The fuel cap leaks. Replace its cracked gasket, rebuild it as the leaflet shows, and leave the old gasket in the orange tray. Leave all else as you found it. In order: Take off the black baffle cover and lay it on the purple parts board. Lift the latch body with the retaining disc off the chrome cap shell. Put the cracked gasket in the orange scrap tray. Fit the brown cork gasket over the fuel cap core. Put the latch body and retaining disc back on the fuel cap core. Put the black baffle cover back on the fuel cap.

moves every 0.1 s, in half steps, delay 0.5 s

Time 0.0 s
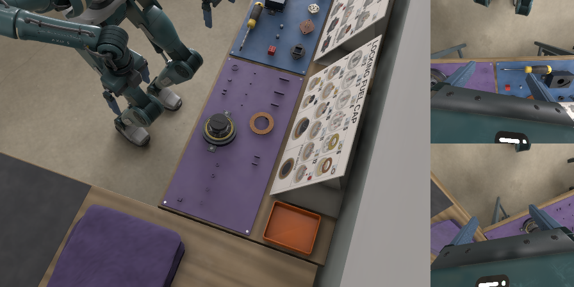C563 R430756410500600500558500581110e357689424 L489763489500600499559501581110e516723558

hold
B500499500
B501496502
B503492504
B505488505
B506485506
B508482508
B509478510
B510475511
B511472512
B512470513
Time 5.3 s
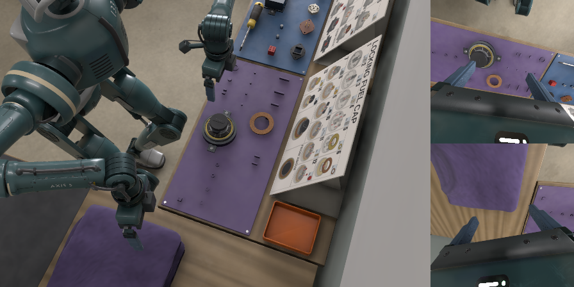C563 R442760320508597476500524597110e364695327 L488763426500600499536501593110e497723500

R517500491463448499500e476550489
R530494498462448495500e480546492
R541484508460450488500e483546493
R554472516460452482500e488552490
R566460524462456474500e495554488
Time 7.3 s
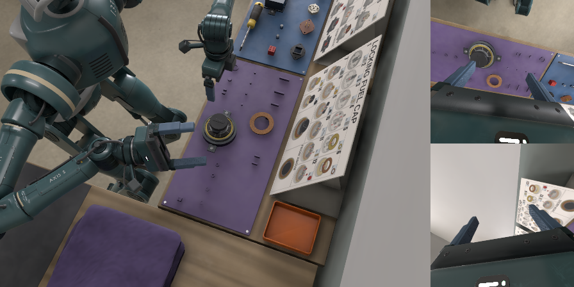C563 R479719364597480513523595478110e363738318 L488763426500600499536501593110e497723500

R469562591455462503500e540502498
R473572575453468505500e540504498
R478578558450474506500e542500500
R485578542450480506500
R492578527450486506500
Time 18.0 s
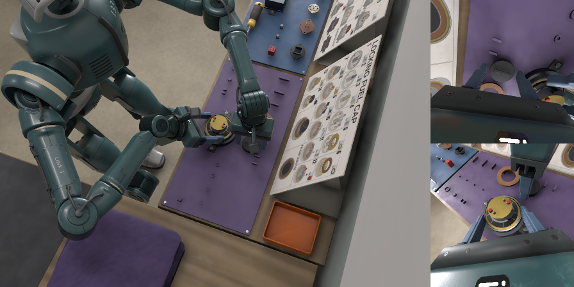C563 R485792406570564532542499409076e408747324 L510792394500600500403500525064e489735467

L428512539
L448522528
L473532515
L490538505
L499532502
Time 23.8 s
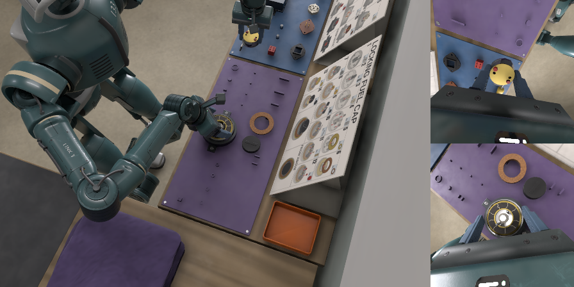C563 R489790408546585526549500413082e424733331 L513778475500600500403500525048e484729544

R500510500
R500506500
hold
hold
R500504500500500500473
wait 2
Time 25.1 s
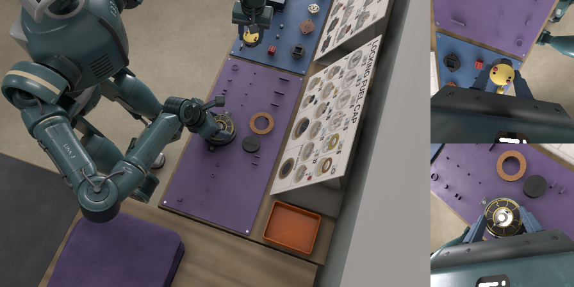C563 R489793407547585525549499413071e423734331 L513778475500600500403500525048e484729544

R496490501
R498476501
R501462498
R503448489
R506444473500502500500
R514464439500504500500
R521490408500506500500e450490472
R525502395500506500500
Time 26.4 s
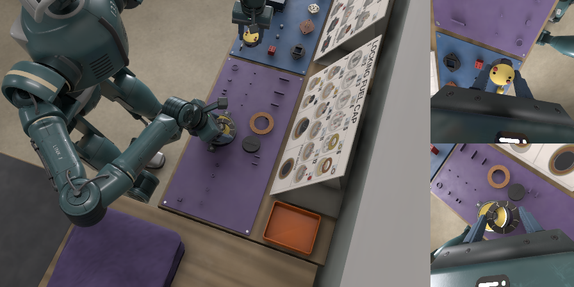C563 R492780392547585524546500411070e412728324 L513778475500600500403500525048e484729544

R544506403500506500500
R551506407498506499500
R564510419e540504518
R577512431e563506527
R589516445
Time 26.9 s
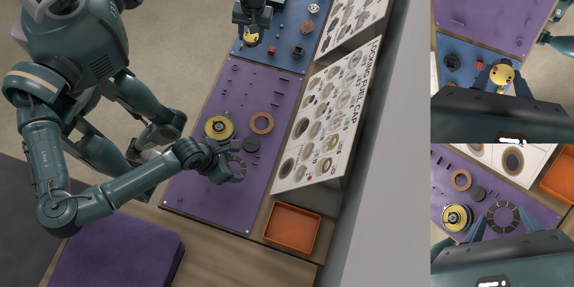C563 R501781361548585521540500408070e404731321 L513778475500600500403500525048e484729544

R592518459500502500500
R580518470
R561520479
R541520487 L500498500
R525520495
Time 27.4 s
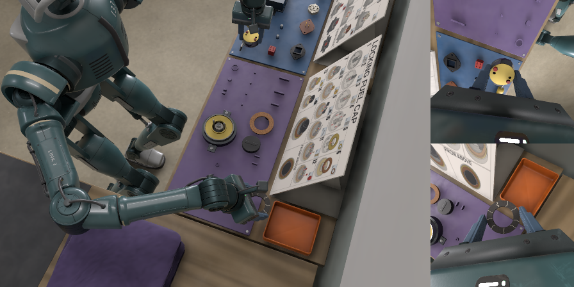C563 R517784341548585520538500407070e418734327 L513778475500600500403500525048e484729544

R511512497
hold
hold
hold
hold
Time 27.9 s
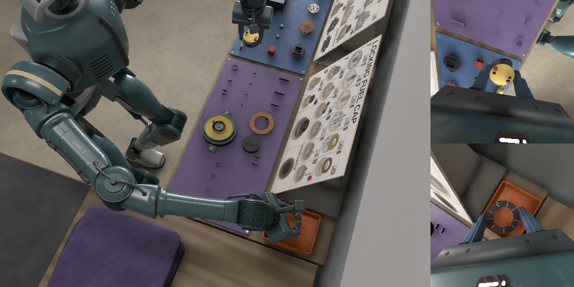C563 R534790334548585520537500407070e434738340 L513778475500600500403500525048e484729544

R500506500
R499516498
R501528498
R501534498
R500528500
R500520500
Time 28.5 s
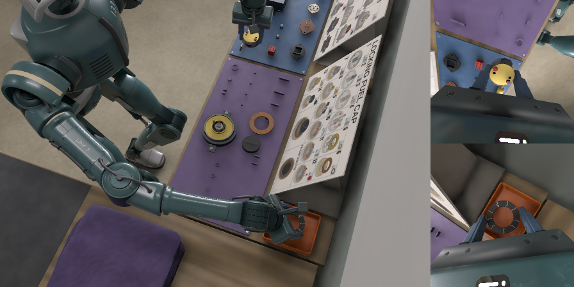C563 R535791334549585519537500407070e435738341 L513778475500600500403500525048e484729544

R499514502
R500510500
hold
R500502500500500500510
R500502500500500500506
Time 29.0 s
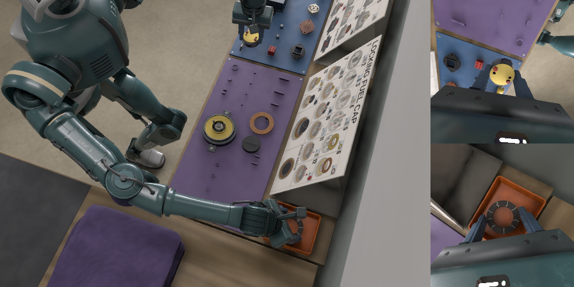C563 R535798333549585519537500407070e436742342 L513778475500600500403500525048e484729544

hold
hold
hold
hold
R498488499
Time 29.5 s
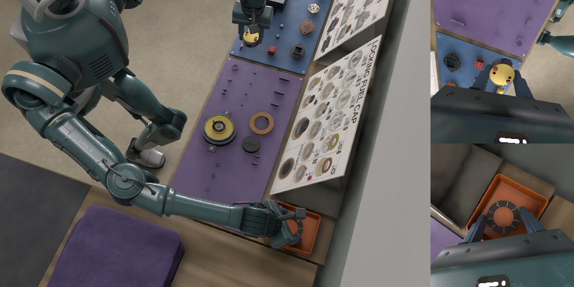C563 R535799333549585519537500407076e436743343 L513778475500600500403500525048e484729544

R498472499
R498450501
R492436506500500500510
R468454515499498502500
R441478528498498506500
R422494537498498506500
R411498546498496508500
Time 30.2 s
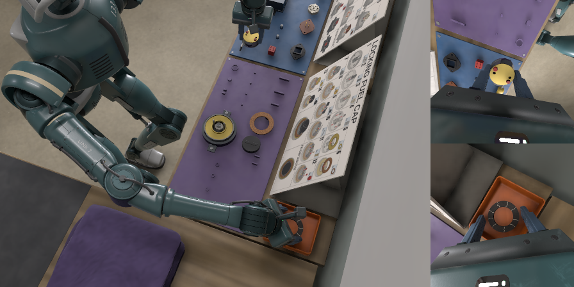C563 R534791334549585519537500407078e435740341 L513778475500600500403500525048e484729544

R413500560497496510500
R428502574498496512500e463478478 Le501500498
R453504588498496514500
R479504598495494517500
R501504602495494517500
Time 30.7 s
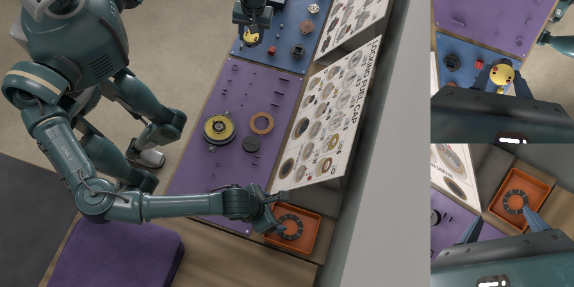C563 R518787342545587518539499408086e418734327 L513778475499600500403499525048e484729544

R517502603495494517500
R522502601495494517500
R522502601495494515500
R522502601495494515500
R524502601495496515500
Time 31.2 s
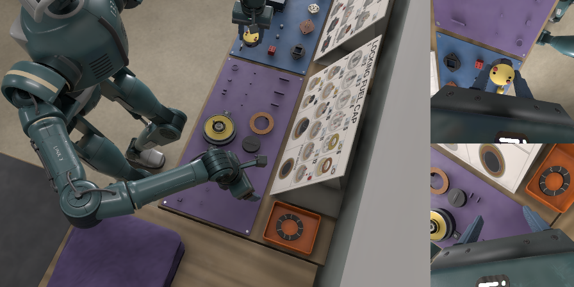C563 R508787368531594516543501410086e420729328 L513778475500600500403500525048e484729544

R524502601495496515500
R521504596495494515500
R516512578497496511500
R513526554498498506500
R508530528499498502500
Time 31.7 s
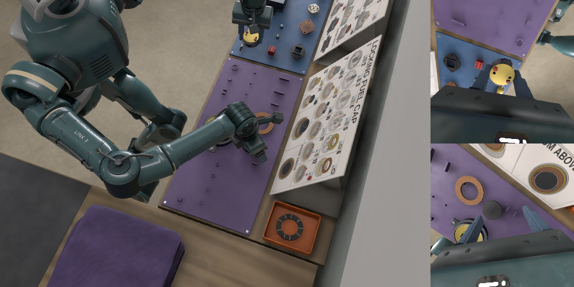C563 R514788393517598512546503411086e440728347 L513778475500600500403500525048e484729544

R505526512
R503516503500500500500
hold
R500500500
hold
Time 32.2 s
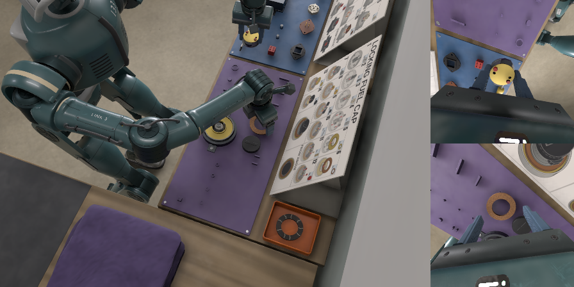C563 R518792411508599510549505413086e451730365 L513778475500600500403500525048e484729544

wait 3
R501508498498500499500
R502516499
R502518501
R502516501
hold
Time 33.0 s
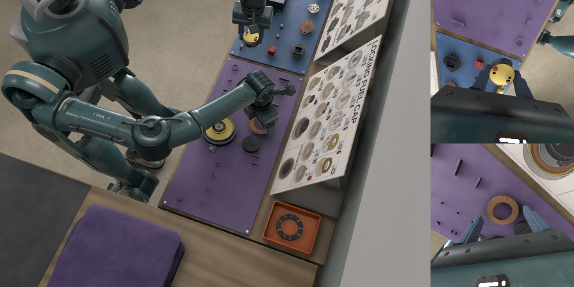C563 R518794412508599510549505413086e451731366 L513778475500600500403500525048e484729544

hold
R500500500500500500469
hold
hold
hold
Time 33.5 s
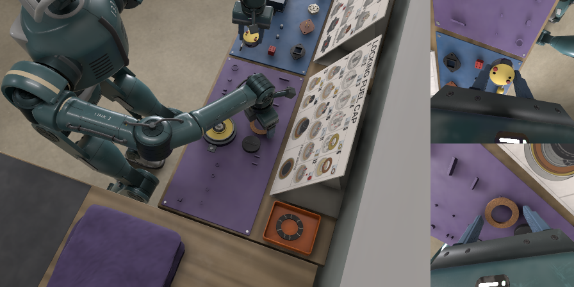C563 R519798412508599509549504413086e451733367 L513778475500600500403500525048e484729544

hold
hold
hold
hold
hold
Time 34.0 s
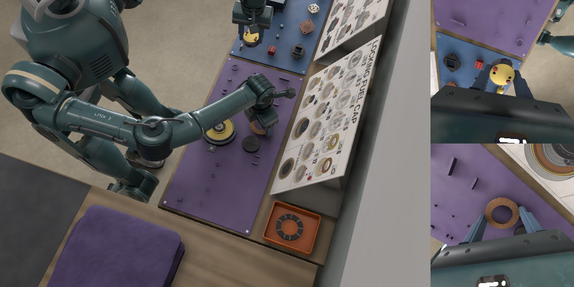C563 R519798412508599509549504413071e451733367 L513778475500600500403500525048e484729544

hold
R500490500
R500476500
R498456499e499468498
R494442500
R476432497498500499500
R454436494
R430456489498500499500
R410482486496500501500
R405496484
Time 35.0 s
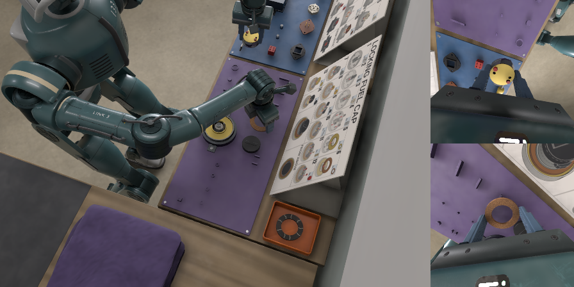C563 R518788412508599509549504413071e451728366 L513778475500600500403500525048e484729544

R408502487498500501500
R426506490498500501500
R450514493498500501500
R474526496
R490534499
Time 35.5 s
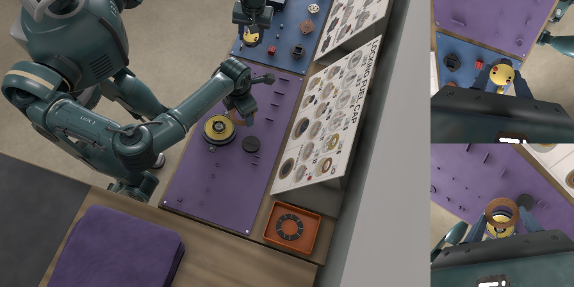C563 R497780408509599506549501413071e442719351 L513778475500600500403500525048e484729544

R498536499
R500532500
R500524500
R500516500
R500508500
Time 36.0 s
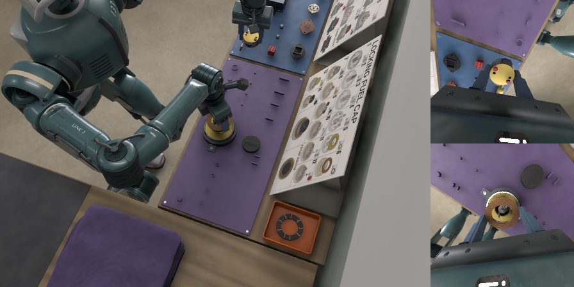C563 R487785407509599505549500413071e437720345 L513778475500600500403500525048e484729544

hold
hold
hold
hold
hold
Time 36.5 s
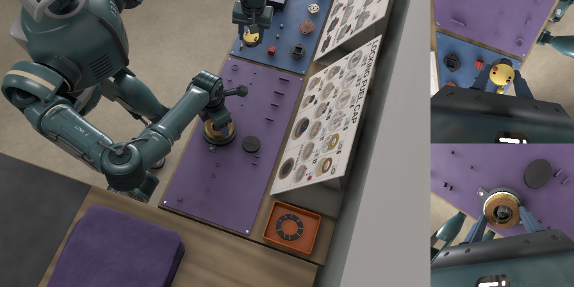C563 R487791407509599505549500413071e438723345 L513778475500600500403500525048e484729544

hold
R498502499
R497506497
R499508498
hold
R501502502
R503502503
R503502503496500505500
R502502501495500511500
R500502500495500511500
